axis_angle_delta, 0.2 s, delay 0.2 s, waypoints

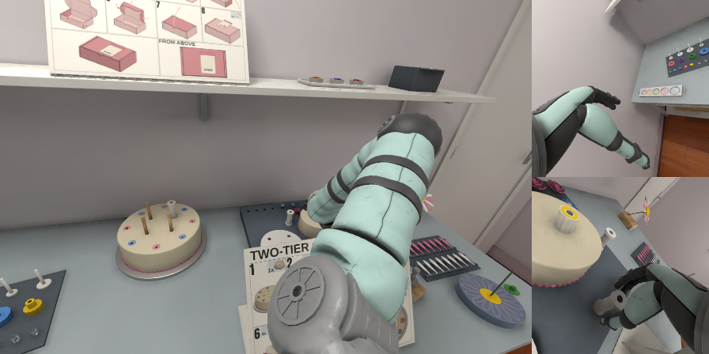R 57 -688 89, 0 0 -100, -69 -72 -1, 44, tips 12 11 105, 20 68 106, 6 67 105. L 408 364 507, 0 0 -100, -100 0 0, 81, tips 13 10 103, 18 -89 104, 3 -90 105. Base. Head -66 27. Camera 75 -85 616, 32 -81 -48, -91 -41 8

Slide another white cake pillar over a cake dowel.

right position: -0.1 0.0 -0.6; rotation: -0.99 -0.09 0.08 0.1; gripper: 4.3; thumb: 0.0 0.0 0.0; index: 0.0 0.0 0.0; middle: 0.0 0.0 0.0
left position: 0.0 0.0 0.0; rotation: -0.82 0.57 -0.06 0.2
base: 0.0 0.0 0.0
head: 0.1 0.0
